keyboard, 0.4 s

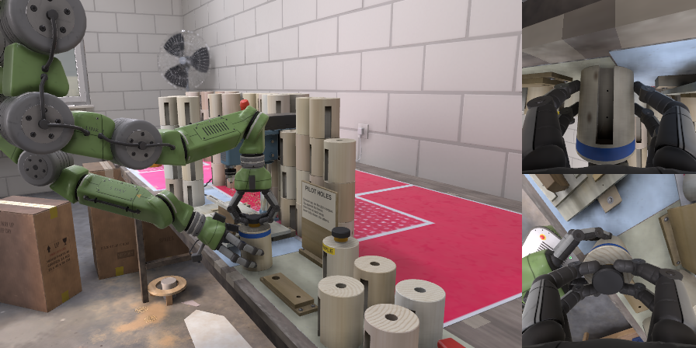R -25 352 1005, 1 100 0, 100 -1 -3, 16, tips 18 -18 129, 18 14 129, -18 20 130, -18 -21 131. L -32 425 1005, 86 50 12, -14 0 99, 70, tips 19 40 146, 18 -46 147, -18 -48 146, -18 42 146. Base. Camera 466, -1 22 98, 100 2 0

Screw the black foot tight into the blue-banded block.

R> d2 r18 s1 z7 thumb 0 -7 1 index 0 9 1 middle 0 10 2 ring 0 -9 1 L> x15
